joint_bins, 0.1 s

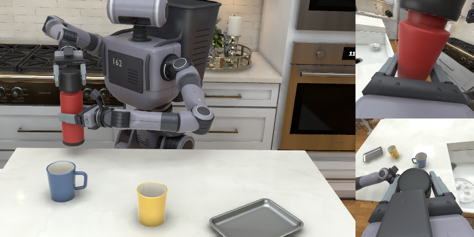R joints 117 3 -99 75 -84 33 -155, 533 166 277, 48 72 -50, 83 -56 -1, 77. L joints 56 53 -55 94 -37 42 -70, 528 142 152, 29 -95 -10, -95 -30 2, 76. Torso joints 370. Camera 1319 1338 722, -70 -61 -38, -67 74 4

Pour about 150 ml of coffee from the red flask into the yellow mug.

128 128 129 128 129 129 127 181 128 128 128 128 128 128 128 181 128
